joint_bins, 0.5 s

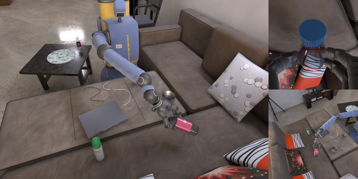R joints 107 8 -120 37 -34 44 19, 1192 21 168, 36 57 -73, -69 69 20, 62, tips 0 -47 177, 15 39 178, -15 36 178. Torso joints 104. Camera 1680 -455 1018, -68 26 -68, 35 94 1

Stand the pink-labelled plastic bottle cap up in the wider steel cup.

131 107 118 90 93 179 171 78 128 128 128 128 128 128 128 128 128 128
